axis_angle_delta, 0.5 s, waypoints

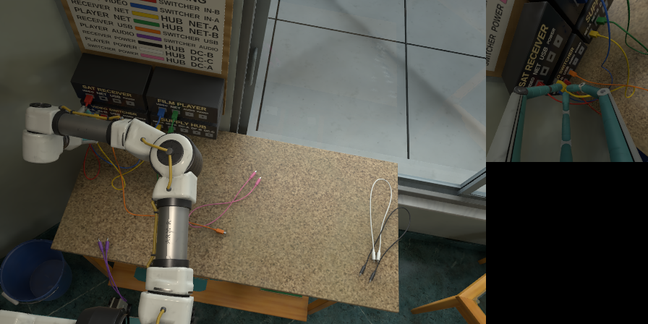R 634 153 295, 68 -6 -73, -73 8 -68, 9, tips 0 -18 199, 7 1 199, -7 2 199. Base. Camera 15 -292 1419, 45 -3 -89, 11 -99 8

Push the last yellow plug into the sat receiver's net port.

position: 3.4 -0.3 0.0; rotation: 0.28 -0.72 0.64 0.3; gripper: 0.6; thumb: 0.0 0.0 0.0; index: -1.3 -0.1 -0.4; middle: 1.2 -0.1 -0.4
base: 0.0 0.0 0.0
